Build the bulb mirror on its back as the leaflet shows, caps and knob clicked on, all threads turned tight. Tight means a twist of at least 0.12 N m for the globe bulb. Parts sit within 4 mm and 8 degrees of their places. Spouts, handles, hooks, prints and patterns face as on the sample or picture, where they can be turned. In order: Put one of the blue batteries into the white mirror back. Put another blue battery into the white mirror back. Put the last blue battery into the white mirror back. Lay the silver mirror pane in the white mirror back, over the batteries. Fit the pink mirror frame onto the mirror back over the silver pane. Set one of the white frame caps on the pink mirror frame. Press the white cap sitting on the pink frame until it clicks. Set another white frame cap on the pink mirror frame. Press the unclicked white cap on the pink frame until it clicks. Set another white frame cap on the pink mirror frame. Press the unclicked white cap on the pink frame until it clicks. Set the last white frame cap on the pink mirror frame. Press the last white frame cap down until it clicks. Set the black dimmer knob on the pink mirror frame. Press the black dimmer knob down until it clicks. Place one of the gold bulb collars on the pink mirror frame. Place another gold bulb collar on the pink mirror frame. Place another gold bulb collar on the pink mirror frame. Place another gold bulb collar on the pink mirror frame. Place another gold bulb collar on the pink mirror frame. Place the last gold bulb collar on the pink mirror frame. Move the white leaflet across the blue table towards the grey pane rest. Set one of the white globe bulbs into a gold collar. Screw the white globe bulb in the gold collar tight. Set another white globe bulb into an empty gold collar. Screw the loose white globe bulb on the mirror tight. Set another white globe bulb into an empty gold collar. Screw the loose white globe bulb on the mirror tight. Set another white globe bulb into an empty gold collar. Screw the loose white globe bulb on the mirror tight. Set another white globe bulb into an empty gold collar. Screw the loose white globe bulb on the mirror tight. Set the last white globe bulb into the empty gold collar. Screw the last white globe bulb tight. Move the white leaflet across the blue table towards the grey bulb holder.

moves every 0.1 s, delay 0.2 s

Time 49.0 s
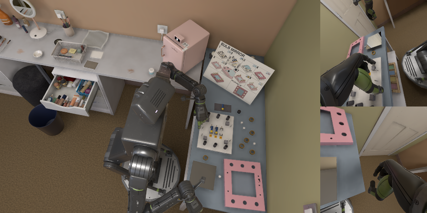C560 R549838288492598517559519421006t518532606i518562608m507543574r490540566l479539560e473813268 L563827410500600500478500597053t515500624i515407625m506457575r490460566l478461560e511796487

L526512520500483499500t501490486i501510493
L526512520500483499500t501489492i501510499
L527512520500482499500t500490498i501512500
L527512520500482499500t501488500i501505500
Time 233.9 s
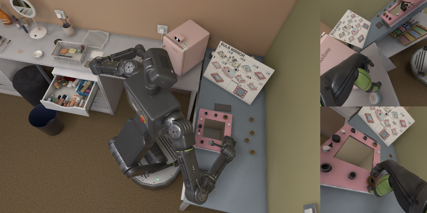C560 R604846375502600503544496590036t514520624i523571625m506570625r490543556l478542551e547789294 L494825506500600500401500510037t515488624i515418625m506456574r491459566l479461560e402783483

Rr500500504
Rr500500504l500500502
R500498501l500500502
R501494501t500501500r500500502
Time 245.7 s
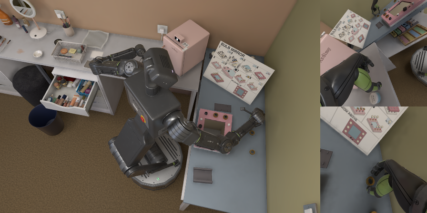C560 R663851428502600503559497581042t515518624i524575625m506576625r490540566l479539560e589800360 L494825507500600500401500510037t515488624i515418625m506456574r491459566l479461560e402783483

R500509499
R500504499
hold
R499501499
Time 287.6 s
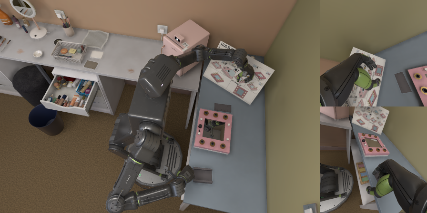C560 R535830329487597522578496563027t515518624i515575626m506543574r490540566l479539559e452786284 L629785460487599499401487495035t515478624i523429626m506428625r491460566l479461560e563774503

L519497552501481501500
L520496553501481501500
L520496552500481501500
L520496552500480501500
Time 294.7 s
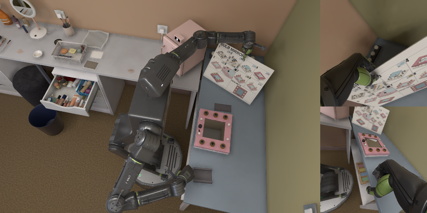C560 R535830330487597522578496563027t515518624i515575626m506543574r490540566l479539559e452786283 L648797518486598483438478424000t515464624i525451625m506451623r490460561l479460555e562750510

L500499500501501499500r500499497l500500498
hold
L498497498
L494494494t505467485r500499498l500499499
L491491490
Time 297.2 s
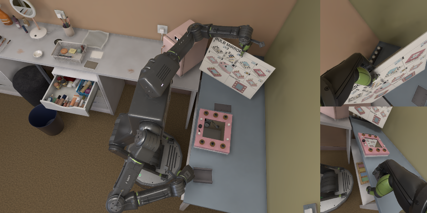C560 R535830330487597522578496563027t515518624i515575626m506543574r490540566l479539559e452785283 L629764496491599489437486424000t514462624i521449626m502451623r490457556l478458551e555741515

Lt506470486i498516493
L499499501
hold
hold
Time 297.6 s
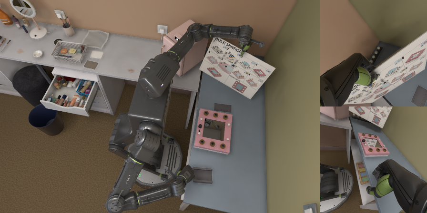C560 R535830330487597522578496563027t515518624i515575626m506543574r490540566l479539559e452785283 L629764496491599489437486424000t514462624i522449626m502451623r490457556l478458551e555741515

Lt504469485m503511494
L499494499
L499487499
L499481493500503500500i493515493m500510494
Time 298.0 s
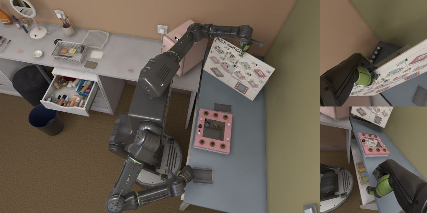C560 R535830330487597522578496563027t515518624i515575626m506543574r490540566l479539559e452785283 L629764496491599489437486424000t515463624i526451625m502450623r490457556l478458551e555741515

L497480481500507500500
L496485466500510500500
L495492453500512500500e512494488
L495499446500513500500e513493486
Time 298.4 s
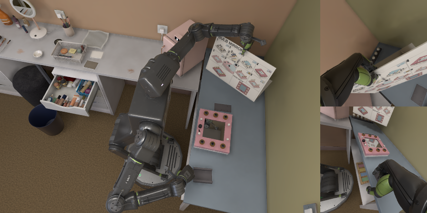C560 R535830330487597522578496563027t515518624i515575626m506543574r490540566l479539559e452785283 L629759494491599489435486426000t514462624i525452625m504449624r490457556l478458551e557739514

L495502444500513500500t505469485m501511494
L495503445500513500500
L495503446500512500500m502512493e516492480
L495504446500512500500m502513492e514489480
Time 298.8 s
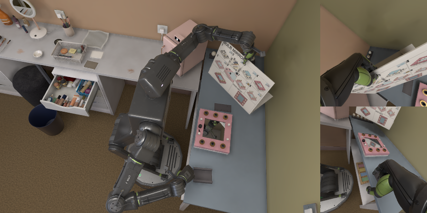C560 R535830329487597522578496563027t515518624i515575626m506543574r490540566l479539559e452786283 L628757471489599492421486441000t514462624i525452625m503449623r490457556l478458551e563737508

L494502446499513500500e515490477
L494502446499513500500
L494503447500512500500i494515492m499510494
L495503447500512500500
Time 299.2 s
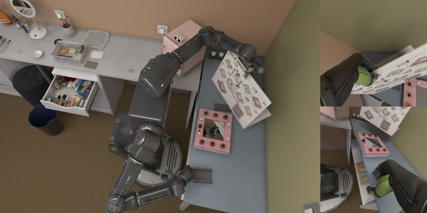C560 R535830329486597522578496563027t515518624i515575626m506543574r490540566l479539559e452786283 L627759447488599494411486457000t514462624i525452625m506449623r490457556l478458551e570733499

L495503447499513500500
L495503447499513500500i496515493m502514491e514497466
L494503447500512500500e512495464
L494502447500512500500m502512493e511496461
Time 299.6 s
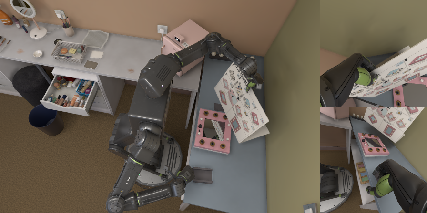C560 R535830329487597522578496563027t515518624i515575626m506543574r490540566l479539559e452786283 L625761423486599497404486474000t513462624i523450625m502450623r490457556l478458551e577733485

L494503447500512500500m499509495e509499461
L495502450499512500500e507499462
L496502456499511499500
L496501467499508499500m500511494
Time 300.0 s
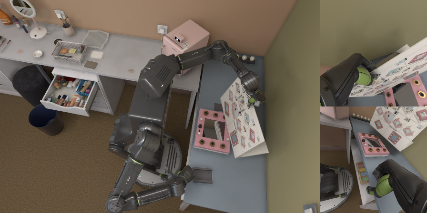C560 R535831329487597522578496563027t515518624i515575626m506543574r490540566l479539559e452786283 L624763400485599500401485492000t515462624i523450626m505449623r490457556l478458551e583731469

L497501479500505500500
L498499489500503500500m498510494
Lm497508496
Lm498510495
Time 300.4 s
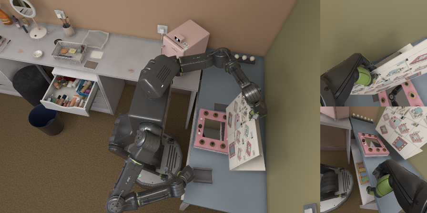C560 R535831329487597522578496563027t515518624i515575626m506543574r490540566l479539559e452786283 L623764384486599501401486505000t515462624i523450625m508449623r490457556l478458551e584732457

Lm500512493
hold
hold
Lm501513492
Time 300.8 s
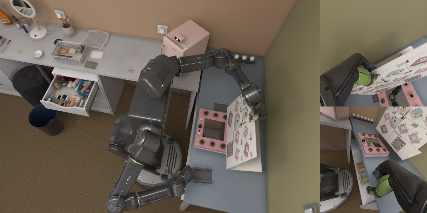C560 R535830329487597522578496563027t515518624i515575626m506543574r490540566l479539559e452786283 L623764383486599501401486506000t514461624i523450625m506448624r490457556l478458551e584732456

L499499503
hold
hold
hold
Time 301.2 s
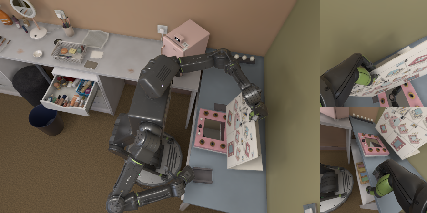C560 R535831329487597522578496563027t515518624i515575626m506543574r490540566l479539559e452786283 L623764383486599501401486506000t514462624i523450626m504449623r490457556l478458551e584732456

B500500496
B500499486
B501498471
B502497456
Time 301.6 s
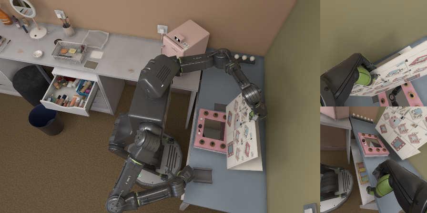C560 R535830329487597523578496562027t515518624i515575626m506543574r490540566l479539559e451786283 L623764383486599501401486506000t514462624i523450626m504449623r490457556l478458551e585732456

B502496444
B502495436
B502494430
B502494429
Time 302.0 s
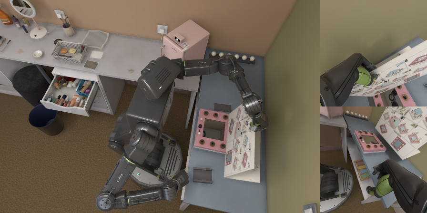C560 R526830323489597524585496553027t515518624i515575626m506543574r490540566l479539559e438786287 L620764365486599503403486518000t514462624i523450625m504449623r490457556l478458551e591732442

B501495430
B501495436
B502496444
B502497457
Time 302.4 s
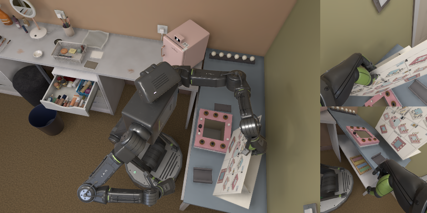C560 R509831313495596526594496533027t515518624i515575626m506543574r490540566l479539559e415786298 L610764335487599506409486538000t514462624i523450625m504449623r490457556l478458551e598732417

B501498470
B500499485
hold
hold
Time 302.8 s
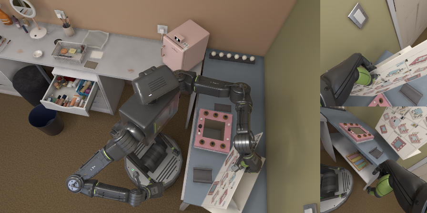C560 R497831310498596526598496520027t515518624i515575626m506543574r490540566l479539559e402786307 L600764318488599508415486551000t514462624i523450625m504449623r490457556l478458551e599732400

hold
hold
hold
L501505500
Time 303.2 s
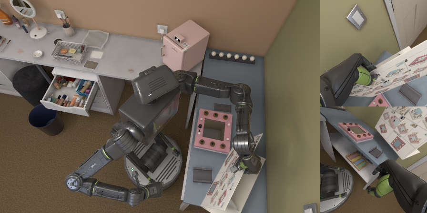C560 R497830310499597526598496519027t515518624i515575626m506543574r490540566l479539559e401786308 L599764317488599508415486551000t514462624i523450626m504449623r490457556l478458551e599732399

L503513499
L504520497499500499500
L505523496
L505525496499500499500
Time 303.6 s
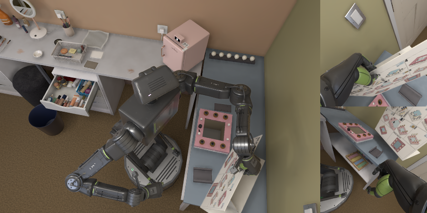C560 R497831310499597526598496519027t515518624i515575626m506543574r490540566l479539559e401786308 L600768316488599508415486551000t514462624i523450625m504449623r490457556l478458551e599733399

L505524496499500499500
L505523495499500499500
L505523495499500499500m501514492
L508520495
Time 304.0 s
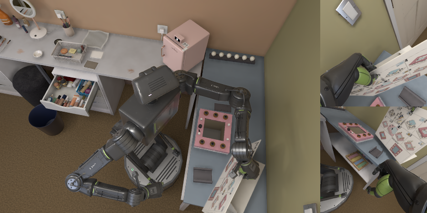C560 R497830310499597526598496519027t515518624i515575626m506543574r490540566l479539559e401786308 L602779314490599507415488551000t514462624i523450625m504449623r490457556l478458551e600740398

L510517494499500499500e499508497
L512511493e498505496
L513507493e497504494
L514506493e496502492
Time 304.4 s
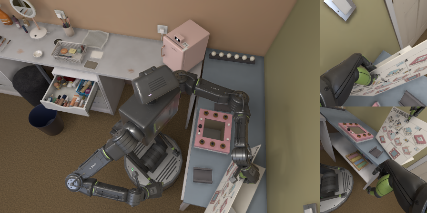C560 R497830310498597526598496519027t515518624i515575626m506543574r490540566l479539559e401785308 L606788311491599506415489551000t514462624i523450625m504449623r490457556l478458551e600745397

L513505493
L512506494
L512507494
L511508495
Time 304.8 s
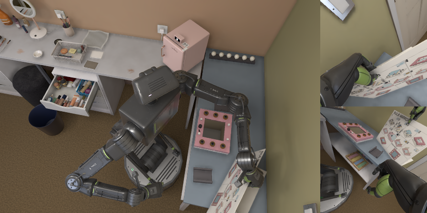C560 R497831310499597526598496519027t515518624i515575626m506543574r490540566l479539559e401786308 L612791307491599505415489551000t514462624i523450625m504449623r490457556l478458551e599746394

L510509496
L510510496
L509510496
L508510497
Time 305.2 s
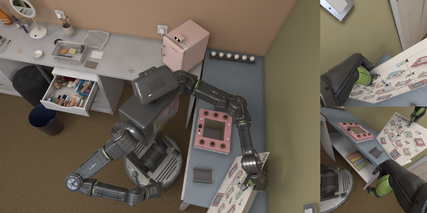C560 R497830310499597526598496519027t515518624i515575626m506543574r490540566l479539559e401786308 L617793304491599505415490551000t514461624i523450626m504449624r490457556l478458551e597747391

L507510498t505471486m500515490
L504509501
Lm500514491
Lm499512493
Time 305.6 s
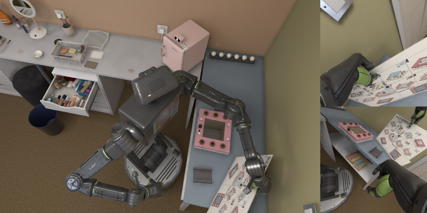C560 R496831310499597526598496519027t515518624i515575626m506543574r490540566l479539559e401786308 L621795301490599505415489551000t514461624i523450626m505448624r490457556l478458551e595749388

hold
L500506503m500516490
L503506502m503518488
L505505500m501517489
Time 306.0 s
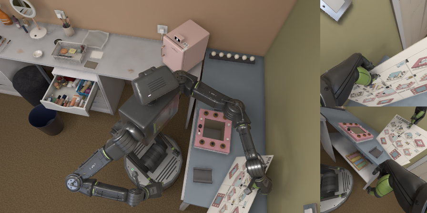C560 R496831310499597526598496519027t515518624i515575626m506543574r490540566l479539559e401786308 L621796301490599505415489551000t513461623i523450626m501448623r490457556l478458551e595749388

L507505498i496517492m499513492
L508505498500501499500
L508504498m498512493
L507503499
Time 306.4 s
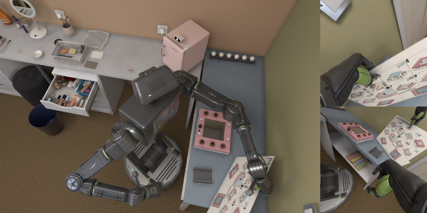C560 R497830310499597526598496519027t515518624i515575626m506543574r490540566l479539559e401786308 L624797299490599506415488551000t514461624i523449626m507448623r490457556l478458551e594749385

L505502500
Li497517493m497510494
hold
L500500502
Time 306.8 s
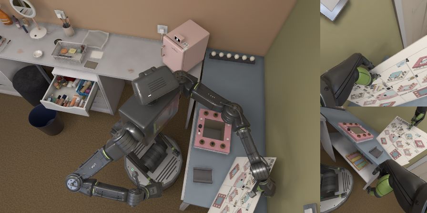C560 R497830310499597526598496519027t515518624i515575626m506543574r490540566l479539559e401786308 L626798298490599506415488552000t515462624i522449626m509448624r490457556l478458551e592750383

hold
L500499502500500500500
hold
L501499501
hold
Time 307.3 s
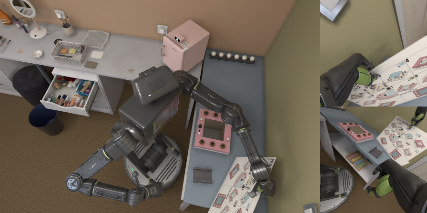C560 R497830310499597526598496519027t515518624i515575626m506543574r490540566l479539559e401786308 L626798298489599508415486552000t514462624i522447626m508449624r490457556l478458551e591750382

hold
Lt505471486m497511493
L500498502500500500500
hold
hold
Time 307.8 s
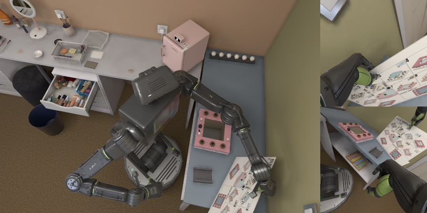C560 R497830310499597526598496519027t515518624i515575626m506543574r490540566l479539559e401786308 L626798298488599508415486552000t514462624i522448626m508449623r490457556l478458551e591750382

hold
L500500500t504474489i498514494m497509494
Lt502489496i500506498m498504498
Lt500501500i500499500m500499500
Lt500503500i500497500m501498500
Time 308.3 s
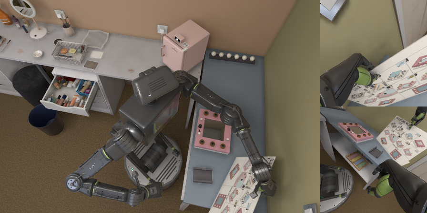C560 R497830310499597526598496519027t515518624i515575626m506543574r490540566l479539559e401786308 L626797299487599509416484551000t514462624i521449626m508449623r490457556l478458551e590749381

Lt500505500i499495500m501496499
Lt501514500i500482499m501486500r500502503l501502502
Lt501518500i501479499m500478500r500503504l501503503
Lt500512500i501484499m499477500r500502507l500502505
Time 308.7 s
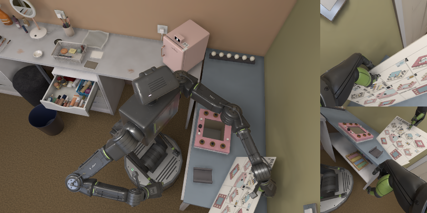C560 R497831310499597526598496519027t515518624i515575626m506543574r490540566l479539559e401786308 L626798298488599508415485551004t514465624i522446626m508445624r490457556l478458551e590750381

Li501492500m499491501l500501504
Lm498500501r500500504
Li501500500m498504501r500500502l501500502
Lr500500502l501500502
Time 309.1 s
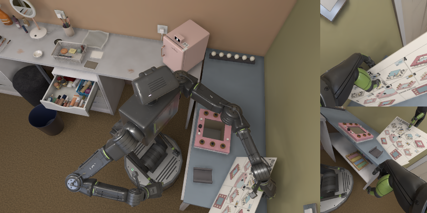C560 R497830310499597526598496519027t515518624i515575626m506543574r490540566l479539559e401786308 L626798298488599508415486552042t515481624i523426625m508421624r490460563l478461556e591750382

Lr500500502
Ll500500502
hold
L502496501499500499500
L504493499497500497500
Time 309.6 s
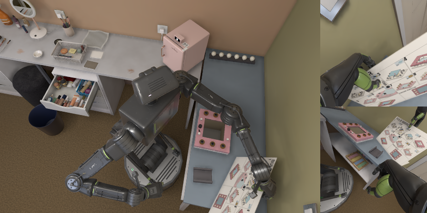C560 R497830310499597526598496519027t515518624i515575626m506543574r490540566l479539559e401786308 L626798298488599508415486552040t515481624i524426625m506425625r490460566l479461559e591750382

L505490498
L505487498
L505484497
L505482497
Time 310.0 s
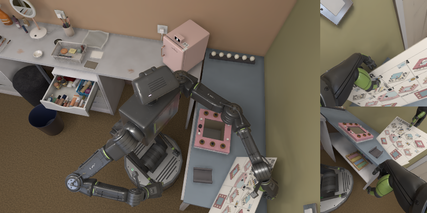C560 R497830310499597526598496519027t515518624i515575626m506543574r490540566l479539559e401786308 L628795297491599506415489552040t515481624i524426625m506425625r490460566l478461560e591749382

L503478499
L501475501
L501477502
L500484502
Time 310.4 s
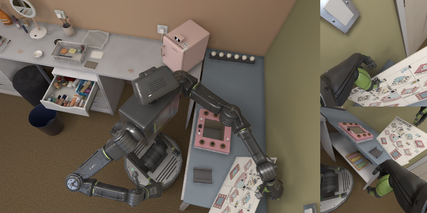C560 R497831310499597526598496519027t515518624i515575626m506543574r490540566l479539559e401786308 L630788296491599506415489552040t515481624i524426625m506425625r490460566l478461560e587745378

L499491502
L499496502500499500500
hold
hold
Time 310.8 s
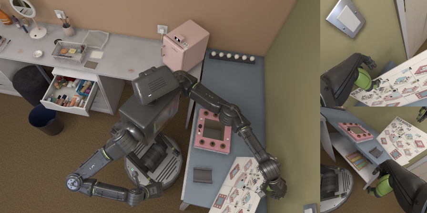C560 R497830310499597526598496519027t515518624i515575626m506543574r490540566l479539559e401786308 L630781296491599506415489552040t515481624i524426625m506425625r490460566l478461560e586741377

hold
Le499504499
Le498509496
L500499501
Le497510496
